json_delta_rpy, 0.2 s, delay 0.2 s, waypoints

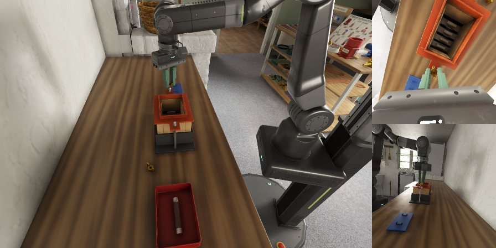R 591 9 152, 0 0 -100, 67 74 0, 17. Base. Camera 435 614 502, 11 -74 -67, -98 -17 3

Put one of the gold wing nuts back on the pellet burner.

{"arm": {"position": {"x": 0.0, "y": 0.0, "z": -14.0}, "grip": 0.00}, "base": {"forward": 0.1, "left": -0.4, "turn_left": 0.0}}
